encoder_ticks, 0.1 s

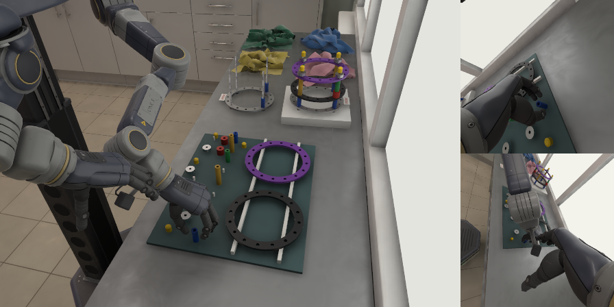R joints 88 65 -55 100 98 -103 -45, 366 -375 217, 0 0 -100, 57 82 0, 96, tips 15 -12 123, 21 106 124, 4 106 125, -13 107 122, -28 104 102. L joints -41 72 -79 41 32 -82 91, 453 -266 43, 0 0 -100, -100 -8 0, 27, tips 15 -26 124, 24 -68 126, 6 -68 126, -10 -40 66, -22 -39 59. Torso joints 664. Base. Camera 675 -721 641, -22 76 -62, 97 24 -4
3050,2789,1425,3188,3168,880,1534,96,15,-12,123,21,106,124,4,106,125,-13,107,122,-28,104,102,1585,2864,1146,2513,2417,1118,3080,27,15,-26,124,24,-68,126,6,-68,126,-10,-40,66,-22,-39,59,664,0,0,2048

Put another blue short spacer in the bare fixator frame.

3050,2789,1425,3188,3168,880,1534,96,15,-12,123,21,106,124,4,106,125,-13,107,122,-28,104,102,1583,2860,1146,2510,2415,1122,3082,27,16,-27,125,24,-67,126,6,-68,126,-10,-40,65,-21,-39,59,664,0,0,2048
